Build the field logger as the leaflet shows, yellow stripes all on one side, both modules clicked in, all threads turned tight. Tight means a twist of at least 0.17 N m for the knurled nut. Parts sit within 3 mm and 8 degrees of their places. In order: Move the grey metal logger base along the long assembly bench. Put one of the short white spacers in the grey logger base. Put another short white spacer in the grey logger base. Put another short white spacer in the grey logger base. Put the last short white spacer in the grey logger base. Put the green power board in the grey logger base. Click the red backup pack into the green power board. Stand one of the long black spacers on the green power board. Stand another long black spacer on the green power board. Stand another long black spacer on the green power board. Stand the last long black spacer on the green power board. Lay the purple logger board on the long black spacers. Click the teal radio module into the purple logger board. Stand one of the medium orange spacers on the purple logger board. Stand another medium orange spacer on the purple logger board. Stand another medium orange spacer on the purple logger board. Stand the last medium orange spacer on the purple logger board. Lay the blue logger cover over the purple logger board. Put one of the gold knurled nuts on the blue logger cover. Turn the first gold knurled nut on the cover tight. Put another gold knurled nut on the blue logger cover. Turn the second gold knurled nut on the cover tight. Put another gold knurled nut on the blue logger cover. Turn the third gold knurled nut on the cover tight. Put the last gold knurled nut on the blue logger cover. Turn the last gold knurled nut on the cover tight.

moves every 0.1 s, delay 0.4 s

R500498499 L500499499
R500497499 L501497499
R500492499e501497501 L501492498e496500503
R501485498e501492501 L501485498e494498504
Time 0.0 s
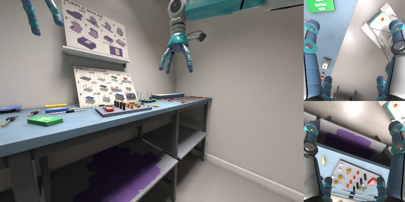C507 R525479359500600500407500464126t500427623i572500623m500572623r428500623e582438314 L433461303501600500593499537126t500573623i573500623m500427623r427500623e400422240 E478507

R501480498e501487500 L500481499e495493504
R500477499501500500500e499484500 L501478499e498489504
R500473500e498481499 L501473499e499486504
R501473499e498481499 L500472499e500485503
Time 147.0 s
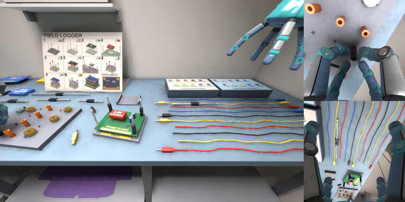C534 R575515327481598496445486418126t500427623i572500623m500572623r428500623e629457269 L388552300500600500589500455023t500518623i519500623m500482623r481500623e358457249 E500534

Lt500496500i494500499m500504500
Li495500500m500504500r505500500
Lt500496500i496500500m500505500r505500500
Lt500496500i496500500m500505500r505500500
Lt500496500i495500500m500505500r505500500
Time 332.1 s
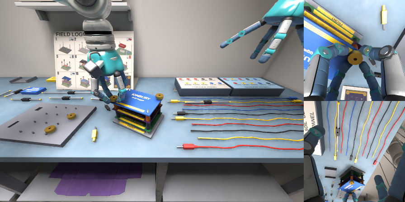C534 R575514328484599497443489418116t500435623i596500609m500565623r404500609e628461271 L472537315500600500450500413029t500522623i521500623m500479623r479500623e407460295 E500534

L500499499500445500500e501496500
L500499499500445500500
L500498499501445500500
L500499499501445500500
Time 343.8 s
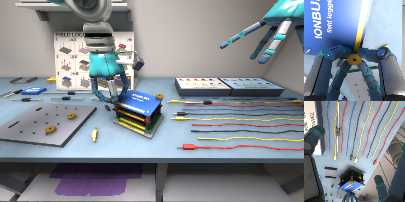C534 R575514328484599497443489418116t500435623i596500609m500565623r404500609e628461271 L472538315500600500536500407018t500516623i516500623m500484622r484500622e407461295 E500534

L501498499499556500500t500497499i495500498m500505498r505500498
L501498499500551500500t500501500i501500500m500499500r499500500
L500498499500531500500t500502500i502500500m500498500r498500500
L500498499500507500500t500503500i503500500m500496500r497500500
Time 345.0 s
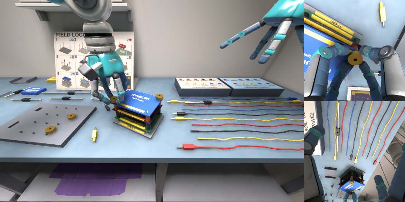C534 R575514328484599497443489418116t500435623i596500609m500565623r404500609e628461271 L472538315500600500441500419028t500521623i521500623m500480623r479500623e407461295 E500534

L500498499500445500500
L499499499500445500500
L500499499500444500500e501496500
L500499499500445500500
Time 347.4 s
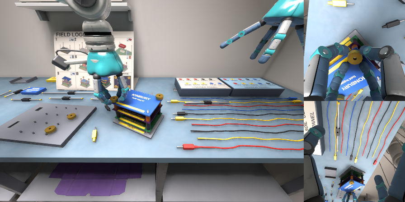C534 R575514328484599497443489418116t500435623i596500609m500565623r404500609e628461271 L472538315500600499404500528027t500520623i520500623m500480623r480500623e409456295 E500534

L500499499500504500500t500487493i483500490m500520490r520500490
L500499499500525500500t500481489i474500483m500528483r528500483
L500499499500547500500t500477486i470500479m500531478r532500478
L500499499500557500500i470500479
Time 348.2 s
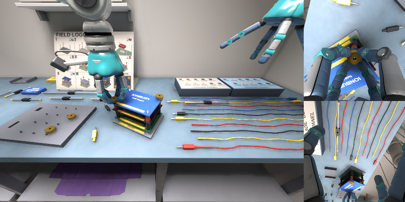C534 R575514328484599497443489418116t500435623i596500609m500565623r404500609e628461271 L472538315500600500406500535018t500516623i516500622m500485622r485500623e409456295 E500534

L500501499500558500500t500473480i463500468m500538467r537500468
L500501500499559500500t500472479i462500466m500539465r539500466
L500501500499559500500
L500502499500559500500e500500500
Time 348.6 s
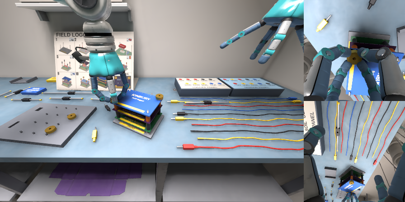C534 R575514328484599497443489418116t500435623i596500609m500565623r404500609e628461271 L472538315500600500469500595017t500516622i516500622m500485622r485500622e408457295 E500534

L500502499500559500500
L500502499500559500500
L501503500500559500500
L501503499500559500500
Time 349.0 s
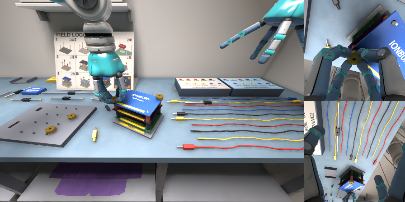C534 R575514328484599498443489418116t500435623i596500609m500565623r404500609e628461271 L472538315500600499554501584017t500515622i516500622m500485622r485500622e407459295 E500534

L501503499499555500500
L501503499499534500500
L501503499500512500500
hold
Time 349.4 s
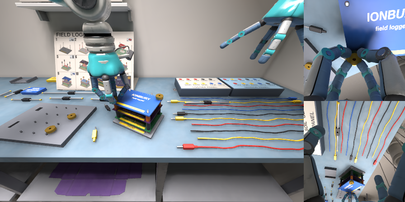C534 R575514328484599498443489418116t500435623i596500609m500565623r404500609e628461271 L472538315500600500599500510017t500515622i515500622m500485622r485500622e407459295 E500534

Li463499468r539499466
L501503499500503500500
L501503499500519500500
L501503499499535500500
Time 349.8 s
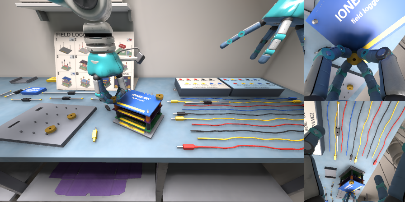C534 R575514328484599498443489418116t500435623i596500609m500565623r404500609e628461271 L472538315500600500591500459016t500515622i515500621m500485622r485500622e407460295 E500534

L501503499499542500500
L501503499499544499500t500473480i463499468m500539464r539499465e500500500
L501503499499545499500
L501503499500545500500i463499468r539499466
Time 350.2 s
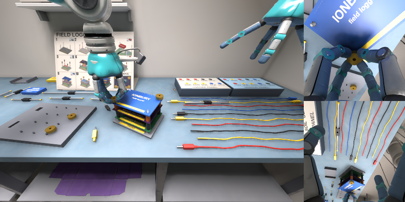C534 R575514328484599498443489418116t500435623i596500609m500565623r404500609e628461271 L472538315499600500586501448016t500515622i515500622m500485622r485500622e407460295 E500534

L501503499500545500500i463499468m500539465r539499465
L501503499499545500500i463499468r539499465
L501503499499545500500i463499468r539499465
L501503499500545500500i463499468r539499465
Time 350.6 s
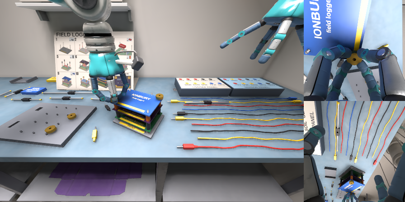C534 R575514328484599498443489418116t500435623i596500609m500565623r404500609e628461271 L472538315500600500537500407016t500515622i515500621m500485622r485500622e407460295 E500534

L501503499500545500500i463498468r539499465
L501503499499545500500i463498468r539499465
L501503499499545500500i463498468r539498465
L501503498500542500500i463498468r538498465e500499500
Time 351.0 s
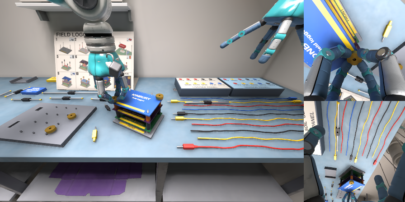C534 R575514328484599498443489418116t500435623i596500609m500565623r404500609e628461271 L472538315500600500471500404016t500515622i515500621m500485622r485500622e407461295 E500534

L501503498500527500500i463498468r538498465
Li463498468r538498465
Li463498468r538498466
Li463498468r538498466
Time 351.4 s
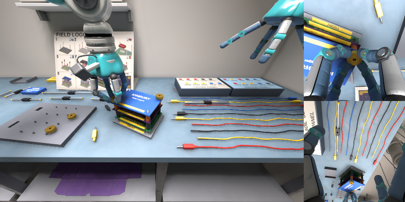C534 R575514328484599498443489418116t500435623i596500609m500565623r404500609e628461271 L472538315500600500418500442016t500515622i515500621m500486622r486500622e407462295 E500534

Lt500479486i470498478m499532476r532498476
L501502498499499500500t500492496i488499494m500513494r512499494
L501502498499497500500t500501500i501500500m500499500r499500500
L500500498500498500500t500502500i502500500m500498500r498500500
L500498498t500502500i503500500m500497500r498500500
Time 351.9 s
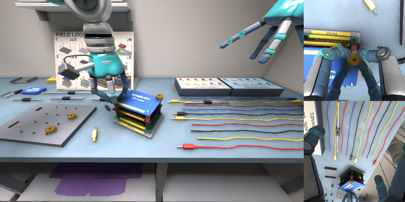C534 R575514328484599498443489418116t500435623i596500609m500565623r404500609e628461271 L472539315500600500408500462016t500515622i515500621m500486622r486500622e407461295 E500534

L500495499t500503500i504500500m500497500r497500500
L500491499t500506500i505500500m500493500r494500500
L500492499t500505501i505500501r494500500
Lm500495501
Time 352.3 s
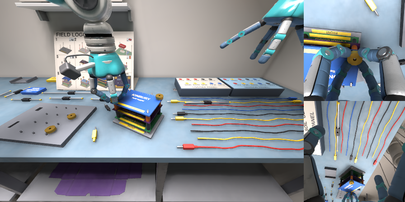C534 R575514328484599497443489418116t500435623i596500609m500565623r404500609e628461271 L472538315500600500409500459020t500517622i517500622m500484622r483500623e407461295 E500534

hold
Li502500501
L500498499500498500500
L497493499500491500500
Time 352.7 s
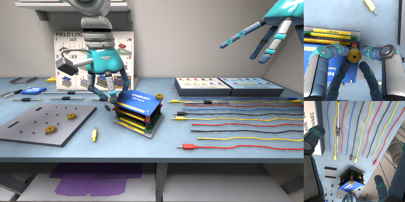C534 R575514328484599497443489418116t500435623i596500609m500565623r404500609e628461271 L472536315500600500409500459031t500523622i521500622m500478622r478500623e406460295 E500534

L492489500500482500500
L486491500500469500500
L482495499500458500500
L480498499501453500500
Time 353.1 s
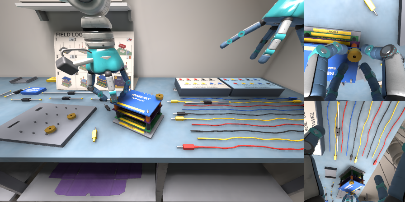C534 R575514328484599497443489418116t500435623i596500609m500565623r404500609e628461271 L472536315500600500409500458035t500524623i524500623m500476623r476500623e406460295 E500534

L479499499501453500500e486495493
L479499499500453500500e485494492
L480499500500452500500e485496492
L480499500500452500500e486497492
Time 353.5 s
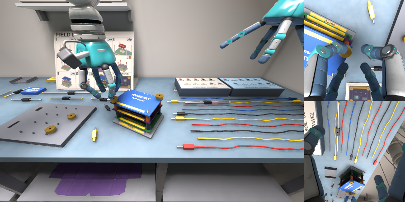C534 R575514328484599497443489418116t500435623i596500609m500565623r404500609e628461271 L466533315500600500436500423035t500524623i524500623m500476623r476500623e401457293 E500534

L480498500500452500500
L480498499500452500500
L479499499500453500500
L479499500501453500500
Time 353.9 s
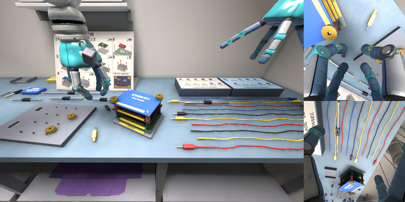C534 R575514328484599497443489418116t500435623i596500609m500565623r404500609e628461271 L457533315500600500504500400035t500524623i524500623m500476623r476500623e394455289 E500534

L480499500501452501500e488496491
L480499499500452501500e489495491
L481499499500452500500e488497490
L482502499500453500500e489499491
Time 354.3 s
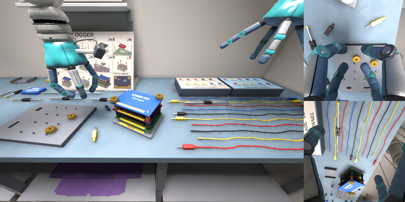C534 R575514328484599497443489418116t500435623i596500609m500565623r404500609e628461271 L448533316500600500569500428035t500524623i524500623m500476623r476500623e388454285 E500534

L484504500500454500500e493500494
L485509500501460500500
L485516499501468500500
L490521499500482500500
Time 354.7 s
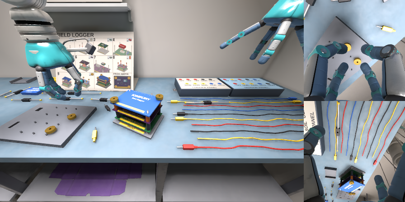C534 R575515328484599497443489418116t500435623i596500609m500565623r404500609e628462271 L439533316500600500600500493035t500524623i524500623m500476623r476500623e382453281 E500534

L495521499
L499512499
L500503499
hold
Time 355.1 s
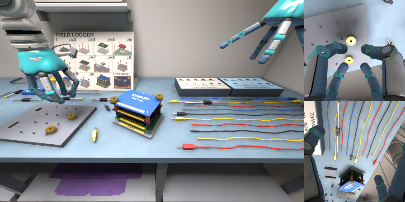C534 R575514328484599497443489418116t500435623i596500609m500565623r404500609e628461271 L432538316500600500586500551035t500524623i524500623m500476623r476500623e379455278 E500534

hold
L500502499500507500500
L500506499500514500500
L500509499500519500500
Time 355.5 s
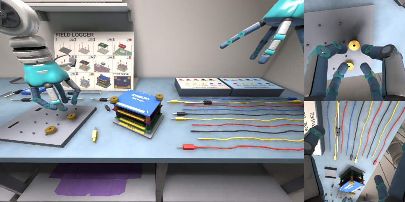C534 R575514328484599497443489418116t500435623i596500609m500565623r404500609e628461271 L431545316500600500584500555035t500524623i524500623m500476623r476500623e379458279 E500534

L500511498500521500500
L501515498500514500500
L501519499
L500517499
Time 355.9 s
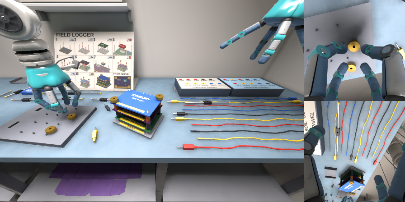C534 R575514328484599497443489418116t500435623i596500609m500565623r404500609e628461271 L431547316500600500590500543035t500524623i524500623m500476623r476500623e379459279 E500534

L500511499t500496500i495500500m500505500r503500500
L500505499t500490500i490500500m500511500r510500500
L500501499t500496499i494500498m500506498r505500499
Lt500498500i497500500m500503500r502500500
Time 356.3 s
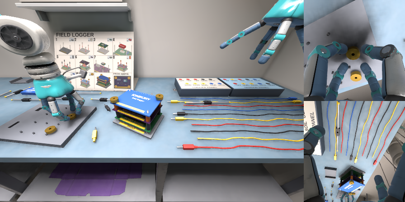C534 R575514328484599497443489418116t500435623i596500609m500565623r404500609e628461271 L431554316500600499596500527035t500524623i524500623m500476623r476500623e380463281 E500534

Lt500499500r504500501
Lt500501500r503500501
Lr504500500
Lt500496498i493500497m500507497r505500497
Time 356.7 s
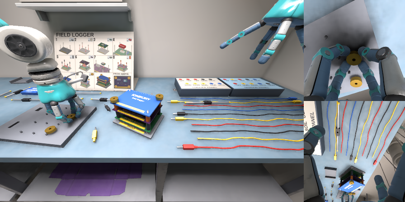C534 R575514328484599497443489418116t500435623i596500609m500565623r404500609e628461271 L431557316500600500596500527023t500518623i519500623m500482623r482500623e381465281 E500534

Lt500490496i486500493m500514493r512500493
Lt500486494i479500489m500520489r518500489
Lt500487494i479500489r518500490
Lm500519490
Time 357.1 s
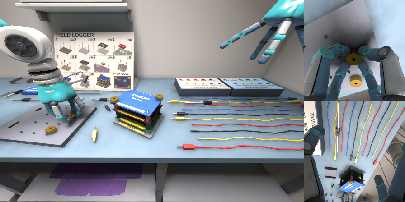C534 R575514328484599497443489418116t500435623i596500609m500565623r404500609e628461271 L431557316500600500596500527024t500519623i519500624m500481624r483500624e381465281 E500534

Li481500490
hold
hold
Re500501500 L500486500e499490499
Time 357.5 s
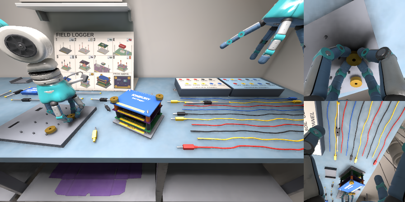C534 R575514328484599497443489418116t500435623i596500609m500565623r404500609e628461271 L431557316500600500596500527019t500516622i517500623m500484622r485500622e381465281 E500534

L500472500e497481496
L501460499
L502453498500499500500
L511454498500492500500
L521463496500482500500
L531476494500469500500
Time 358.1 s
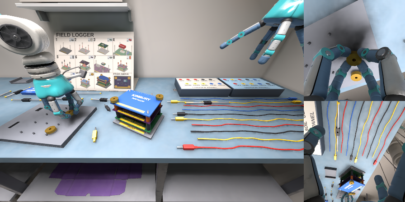C534 R575514328484599497443489418116t500435623i596500609m500565623r404500609e628462271 L431551316500600500596500527019t500516622i517500623m500484622r485500622e380461280 E500534

L538488493500457500500e524491517
L543495492500453500500
L546498491500452500500
L547499491500451500500
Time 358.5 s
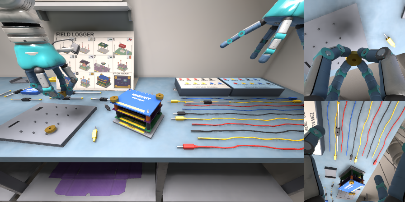C534 R575514328484599497443489418116t500435623i596500609m500565623r404500609e628462271 L436533315500600500592500540019t500516622i517500623m500484622r485500622e380452279 E500534

L546498491501451500500
L546499491501451500500e540496516
L546499491500452500500e543496514
L546499491500452500500
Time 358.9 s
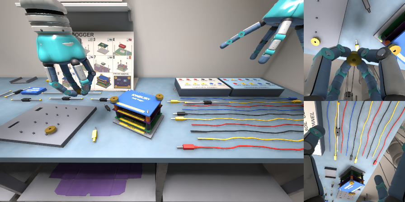C534 R575514328484599497443489418116t500435623i596500609m500565623r404500609e628462271 L454530311500600500547500589019t500516622i517500623m500484622r485500622e392450287 E500534

L546498491501452500500
L545498492501452500500
L542499492500455499500
L532503493500466499500t500487493i481499490m499518491r516499492
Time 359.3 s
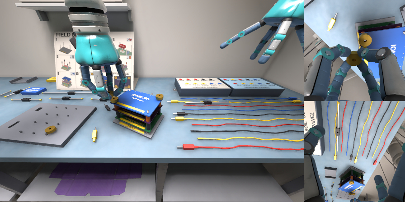C534 R575514328484599497443489418116t500435623i596500609m500565623r404500609e628462271 L475530308500600500475500597019t500516622i517500623m500484622r485500622e410449294 E500534

L520506495500479500500
L509505497500489500500
hold
hold
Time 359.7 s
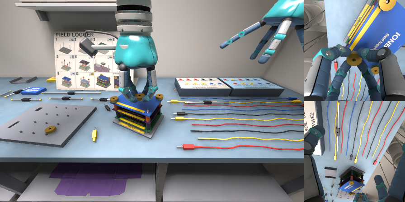C534 R575514328484599497443489418116t500435623i596500609m500565623r404500609e628462271 L495530304500600500418500557019t500516622i517500623m500484622r485500622e429449297 E500534

hold
hold
L496502498i482499490m499518490r517499491
L492507496i482499490m499518490r517499491
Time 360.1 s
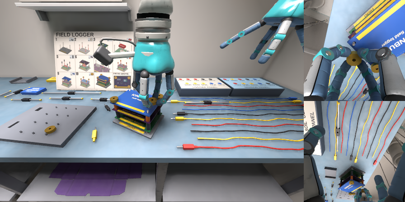C534 R575514328484599497443489418116t500435623i596500609m500565623r404500609e628462271 L501532303500600500408500539019t500516622i517500623m500484623r484500622e435450297 E500534

L493508495i482499490m499518490r517499491
L495507497i481499490m499518490r516499491
L498507498i481499490m499518490r516499491
L499507499i482499490m499518490r516499491
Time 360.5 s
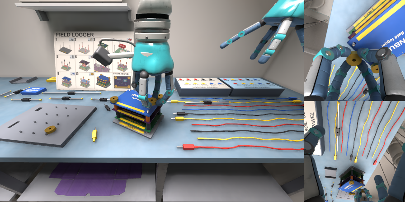C534 R575514328484599497443489418116t500435623i596500609m500565623r404500609e628462271 L500533303500600500408500539019t500516622i517500623m500484623r484500622e434450297 E500534

L500504499i482499490m499518490r516499491
Li482499490m498518490r516499491
Li482499490m498518490r516499491
Li482498491m498518491r516498492
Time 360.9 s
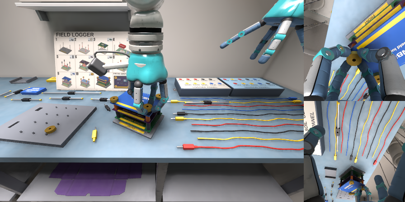C534 R575514328484599497443489418116t500435623i596500609m500565623r404500609e628462271 L498537302500600500408500539019t500516622i517500623m500484622r485500622e433452298 E500534

L500500499500504500500i482498491m498518491r516498492
L500500499500525500500i482498491m498518491r516498492
L500500499500546500500i482498491m498518491r516498492e500501500
L500500499500556500500i482498491m498518491r516498492
L500500499500558500500i482498490m498518490r516498492
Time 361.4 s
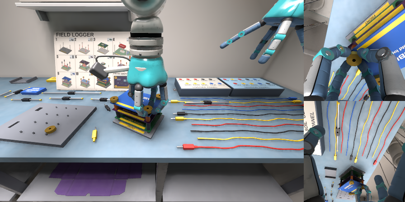C534 R575514328484599497443489418116t500435623i596500609m500565623r404500609e628462271 L498538302500600500408500539018t500516622i516500622m500484622r485500622e433453298 E500534

L499500499500559500500i482498490m498518490r516498492
L499500499500559500500i482498490m498518490r516498492
L500500499500559501500i482498491m498518491r516498492
L499500499500559501500i482498491m498518491r516498492
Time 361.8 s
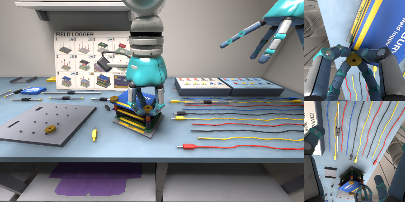C534 R575514328484599497443489418116t500435623i596500609m500565623r404500609e628462271 L498538302500600500444500583018t500515622i517500623m500484622r485500622e433453298 E500534

L499500499500559500500i482498491m498518491r516498492
L499500500500559500500i482498491m498518491r516498492
L499500500500559500500i482498491m498518491r516498492
L500500500499558500500i482498491m498518490r517498491
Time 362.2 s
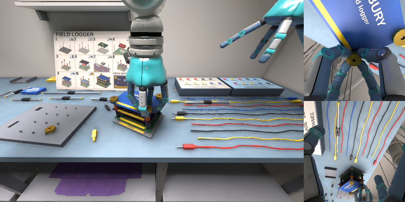C534 R575514328484599497443489418116t500435623i596500609m500565623r404500609e628462271 L498538302500600500529500596018t500515622i516500622m500484622r484500622e432456298 E500534

L500500500499558500500i482498491m498518490r517498491
L500500500500559500500i482498491m497519490r517498491e500500500
L500500500500559500500i483498491m497519490r517498491
L500500500500559500500i483498491m497518490r517498491
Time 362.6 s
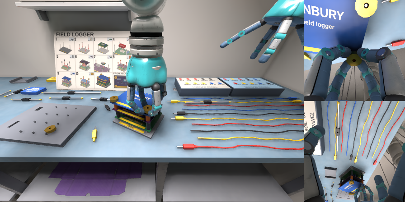C534 R575514328484599497443489418116t500435623i596500609m500565623r404500609e628462271 L498538302500600500592500538018t500515622i516500622m500484622r484500622e431458299 E500534

L500500500500559500500i483498491m497519490r517498491
L500500500500559500500i483498491m497518490r517498491
L500500500500559500500i483498491m497518490r517498491
L500500500500559500500i483498491m497518490r517498491
